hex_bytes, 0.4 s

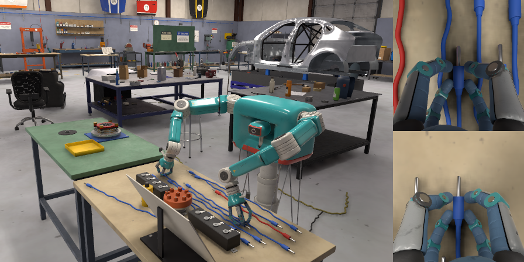R -184 785 1838, -32 85 41, 93 37 -4, 25, tips 0 -20 123, 20 0 123, 0 19 122, -19 0 122. L 219 784 1306, 31 85 -42, -21 -37 -91, 26, tips 0 20 123, 20 0 123, 0 -20 123, -20 0 123. Base. Camera 803, 1 28 96, 100 -2 0

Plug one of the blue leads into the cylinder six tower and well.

800800800800800800D5580085B8017B28008028008258067DB800807800800800800800800D5F8007B58017AE8008038007E08037DE800803800800800
